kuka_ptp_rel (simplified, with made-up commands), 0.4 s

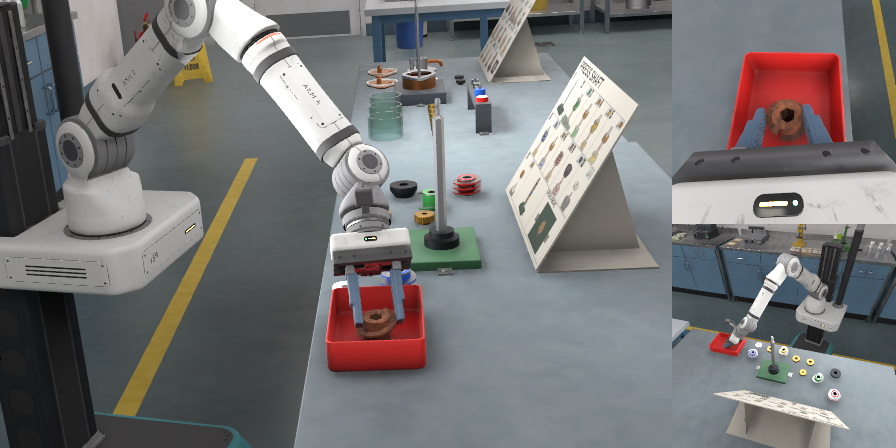R joints 19 45 91 -72 34 -71, 678 -340 818, 25 -65 -72, -93 -37 0, 46. Torso joints 396. Camera 1006 -1502 1383, -29 90 -33, 96 29 -7

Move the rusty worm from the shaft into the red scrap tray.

PTP_REL {A1 0.01, A2 0.18, A3 -0.15, A4 0.04, A5 -0.06, A6 -0.04}
GRIP(56.6)
